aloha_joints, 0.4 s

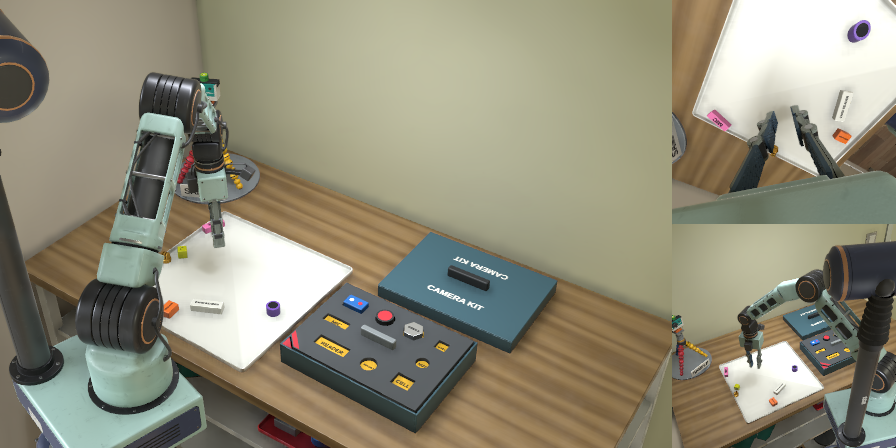R joints -36 46 11 87 -11 48 79, 440 385 110, 0 -1 -100, -47 -88 0, 27. Torso joints 397. Base. Camera -359 -1008 1307, 51 62 -59, 77 -64 -1
[-0.626, 0.804, 0.196, 1.514, -0.199, 0.844, 1.382, 0.20, 0.397, 0.000, 0.000, 0.000]

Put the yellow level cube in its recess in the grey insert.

[-0.787, 0.922, 0.178, 1.313, -0.180, 0.914, 1.529, 0.20, 0.397, 0.000, 0.000, 0.000]
